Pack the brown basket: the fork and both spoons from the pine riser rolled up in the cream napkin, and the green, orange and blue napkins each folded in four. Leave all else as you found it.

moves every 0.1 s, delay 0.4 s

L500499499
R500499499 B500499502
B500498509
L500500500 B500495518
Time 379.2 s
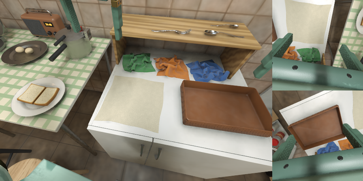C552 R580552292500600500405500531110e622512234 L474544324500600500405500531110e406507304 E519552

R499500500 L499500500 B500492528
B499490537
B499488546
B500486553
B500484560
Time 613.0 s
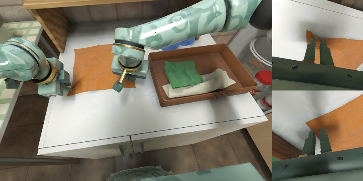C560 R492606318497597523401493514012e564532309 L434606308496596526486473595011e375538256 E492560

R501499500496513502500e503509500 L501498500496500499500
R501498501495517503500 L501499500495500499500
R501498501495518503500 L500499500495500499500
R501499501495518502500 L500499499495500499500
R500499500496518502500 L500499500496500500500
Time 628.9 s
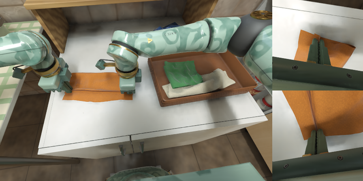C560 R491612307501600500496500600002e563548308 L432612308500600500495500600002e378540261 E492560

R501501491 L500501488
R500501491 L500500489
R500501492 L500500491
hold
hold
hold
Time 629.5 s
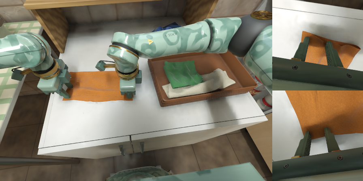C560 R491612305500600500496500600032e563549308 L432612306500600500496500600038e377540260 E492560

R500495499499499500500 L501495499500499500500
R500488499499497501500 L501488499500497500500
R500483502500493501500 L502481499500494500500
R500483504500489500500 L504479498500491500500
R499487508499485500500 L508483497501488500500
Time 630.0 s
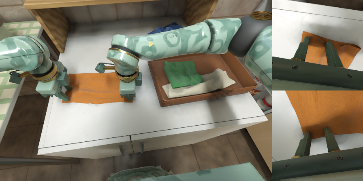C560 R491612304501600500496500600032e563549308 L432612303500600500496500600038e377540259 E492560

R499493510498483500500 L511488496502486500500
R499496512497482500500 L513491496502485500500
R499497512497482501500 L514493495503485500500
R499497512498482501500 L516494495503484500500
R499498512498482501500 L517495495503484499500
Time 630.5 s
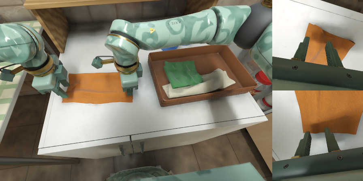C560 R491605306500600499477501597032e564543309 L434604302500600501480499598038e377535259 E492560

R499498512497482501500 L518495495503484499500
R499498512497483501500 L518497494504484499500e510490510
R499499511498483501500 L519497495504483499500
R499499510498482501500 L520498495504483498500
R499499510497482501500 L520499496503483498500
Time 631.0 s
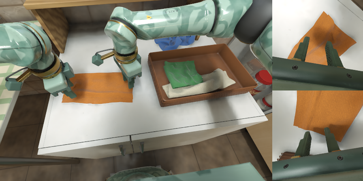C560 R490604312500600494449505586032e562540309 L441601300499600506456494589038e379532262 E492560

R499499509497483502500 L521499496503483497500
R499500509497483503500 L523499496504483497500
R499500508497483503500 L524500495504483496500
R499500508497483503500 L525500496504483496500
R499500507497484504500 L525500497504483495500
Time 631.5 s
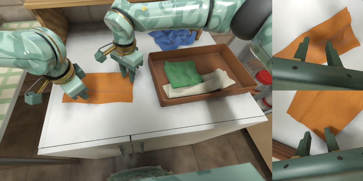C560 R489603318501599488422509562032e559537309 L452600298498599513428490569038e386527268 E492560

R499500507497484504500 L526501497504483495500
R499500507497484504500 L527501496504483494500
R499500506497485504500 L528501497503483494500
R499500504497486504500 L529501499503483494500
R499501503498488504500 L529503501502484495500
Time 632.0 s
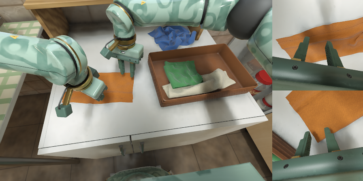C560 R489604323500598482407506535032e557537309 L465600296500598520410491542038e395525276 E492560

R499502502499489503500 L528505502501484496500
R500504501500491502500 L525508504501486497500
R500505500500494501500 L521511505501489499500
R500505499500496500500 L515511504500492500500
R500504499 L509508503500495500500
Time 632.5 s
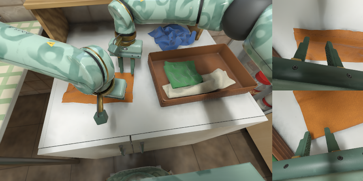C560 R488604325498597477400500510032e555538309 L480602296502597525401499512038e409524283 E492560

R499502499 L504504501
hold
R500500499
L500499500
R500500499500500500503 L500500500500500500497
